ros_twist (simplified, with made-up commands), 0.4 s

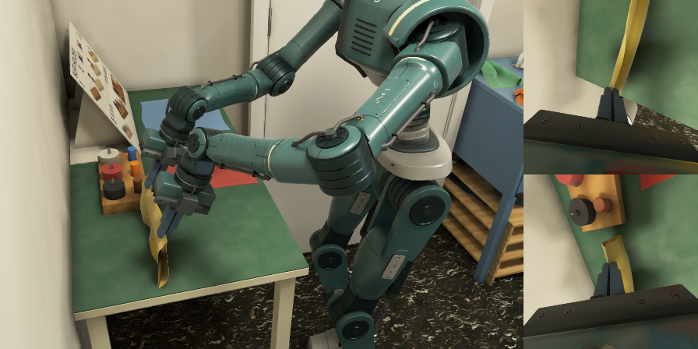R 575 64 896, 44 8 -90, -88 -17 -44, 2. L 541 236 896, 43 8 -90, -88 -16 -44, 2. Base. Camera 475 1065 1583, -12 -82 -55, -99 12 4

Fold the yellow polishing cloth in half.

right_twist: {linear: {x: -0.055, y: -0.008, z: -0.050}, angular: {x: 0.00, y: -0.04, z: 0.00}}
right_gripper: {position: 0.000}
left_twist: {linear: {x: -0.056, y: -0.011, z: -0.047}, angular: {x: 0.00, y: -0.04, z: 0.02}}
left_gripper: {position: 0.000}
cmd_vel: {linear: {x: 0.000, y: 0.000}, angular: {z: 0.000}}
